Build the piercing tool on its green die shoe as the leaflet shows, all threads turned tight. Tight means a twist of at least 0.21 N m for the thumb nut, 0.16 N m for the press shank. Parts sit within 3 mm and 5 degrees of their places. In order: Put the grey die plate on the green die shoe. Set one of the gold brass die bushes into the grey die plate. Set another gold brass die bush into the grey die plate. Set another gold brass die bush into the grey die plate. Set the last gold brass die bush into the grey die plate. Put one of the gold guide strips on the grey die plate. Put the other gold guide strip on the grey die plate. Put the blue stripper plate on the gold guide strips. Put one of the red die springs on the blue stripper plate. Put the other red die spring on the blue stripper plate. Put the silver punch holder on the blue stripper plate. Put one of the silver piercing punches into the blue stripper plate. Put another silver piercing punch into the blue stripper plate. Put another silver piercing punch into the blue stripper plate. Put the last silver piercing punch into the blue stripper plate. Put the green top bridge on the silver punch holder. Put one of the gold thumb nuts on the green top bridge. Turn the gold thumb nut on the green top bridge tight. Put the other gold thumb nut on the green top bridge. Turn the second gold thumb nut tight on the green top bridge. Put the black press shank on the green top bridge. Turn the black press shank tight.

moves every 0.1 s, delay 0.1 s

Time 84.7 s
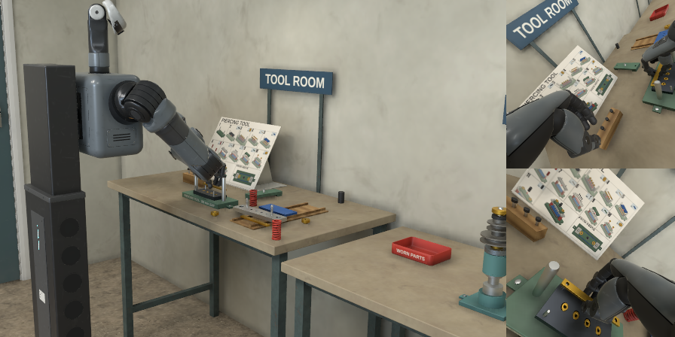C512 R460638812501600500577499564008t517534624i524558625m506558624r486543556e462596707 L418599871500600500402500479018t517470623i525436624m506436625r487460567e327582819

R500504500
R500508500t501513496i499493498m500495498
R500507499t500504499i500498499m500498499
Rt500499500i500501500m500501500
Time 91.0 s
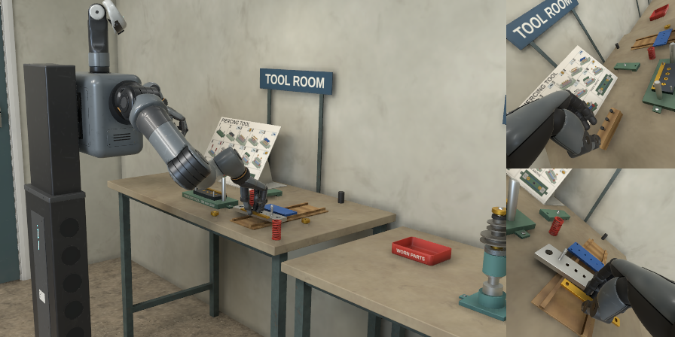C512 R500639729504600503577495563008t517534623i525558625m506559624r487542557e458583624 L419599871500600500402500479018t517470623i525436624m506436625r487460567e327582819

R486456523
R479465532
R475477540
R472487544500500501500
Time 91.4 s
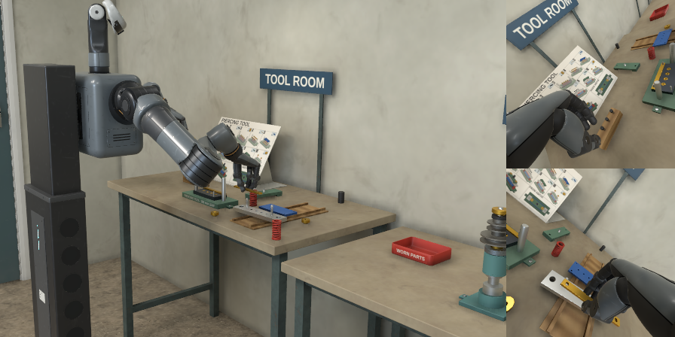C512 R492622740504600503577495563008t517534623i525558625m506559624r487542557e465583631 L419599871500600500402500479018t517470623i525436624m506436625r487460567e327582819

R471493546
R471496546e511519554
R471498546500499501500
R471498545
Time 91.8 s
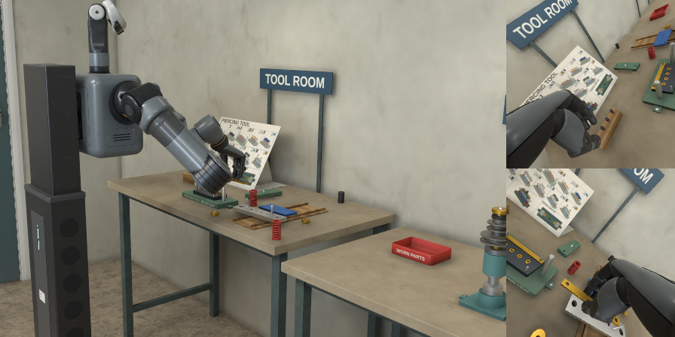C512 R479619761503600503577496564008t517534623i525558625m506559624r487542557e471593653 L419599871500600500402500479018t517470623i525436624m506436625r487460567e327582819

R471498546500500501500
R470498546
R471497546e495502553
R471498546500500501500e493498551
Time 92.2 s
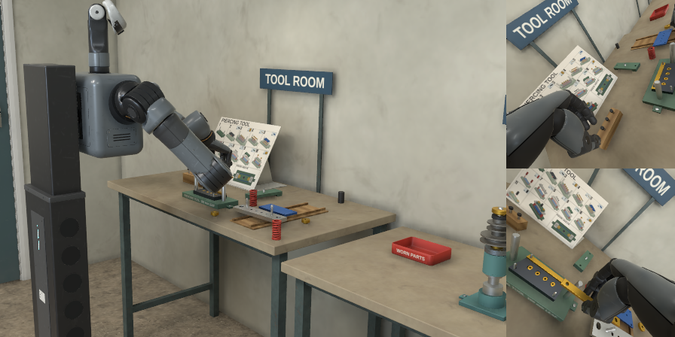C512 R466618781502600502577497564008t517534623i525558625m506559624r487542557e470598677 L419599871500600500402500479018t517470623i525436624m506436625r487460567e327582819

R471503545e488498548
R473510542t503516495r500501500e485498542
R479523533e486500528
R486535523
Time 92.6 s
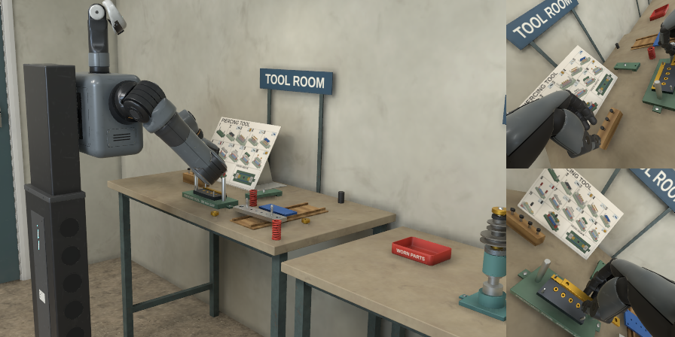C512 R454621800501600501577498564008t517534623i525559625m506559624r486542556e466597699 L418599871500600500402500479018t517470623i525436624m506436625r487460567e327582819

R493533511501499501500
R498525502
R501514499
R501506499
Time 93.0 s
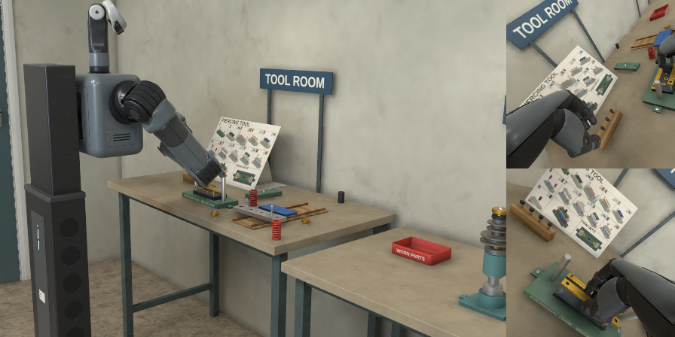C512 R451633804501600502576499564008t517534624i525559625m506559624r486543556e461599702 L419599871500600500402500479018t517470623i525436624m506436625r487460567e327582819

hold
hold
R500500500
hold
hold
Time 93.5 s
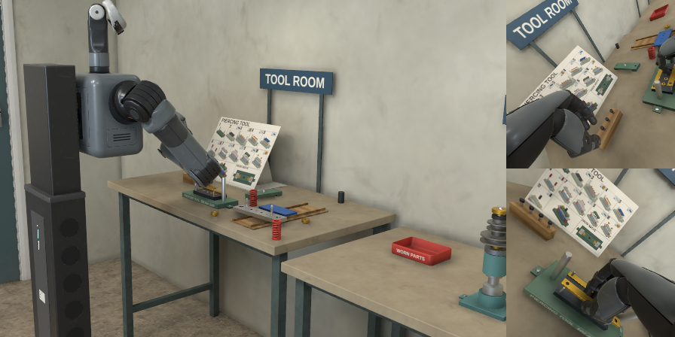C512 R451634804500600502576498564008t517534624i525559625m506559624r486543556e461599702 L419599871500600500402500479018t517470623i525436624m506436625r487460567e327582819

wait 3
R500503499
R500507498500499500500
R500508499
R500506500
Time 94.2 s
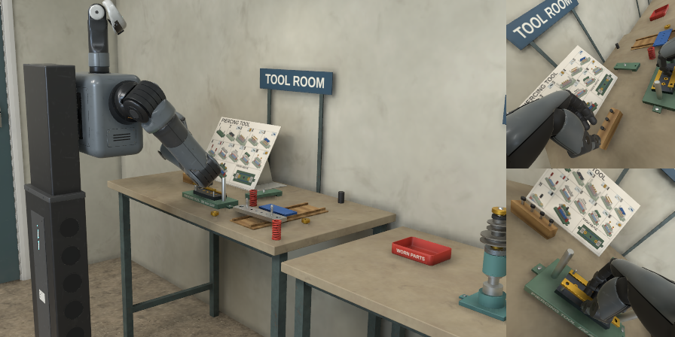C512 R451637804500600502576499565008t517534624i525559625m506559624r486543556e461600701 L418599871500600500402500479018t517470623i525436624m506436625r487460567e327582819

R500503500
hold
hold
hold
R500504499
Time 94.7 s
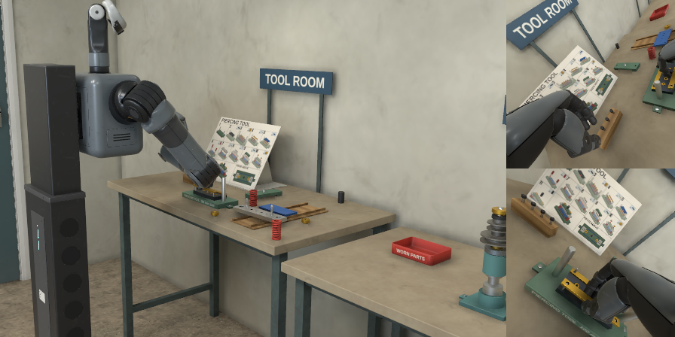C512 R451638804500600502576499565008t517534624i525559625m506559624r486543556e461600701 L418599871500600500402500479018t517470623i525436624m506436625r487460567e327582819

R500509499t502512497i499492498m500495498
R500508500t501504499i500497499m500498499
Rt500499500i500501500m500501500
Rt500499500
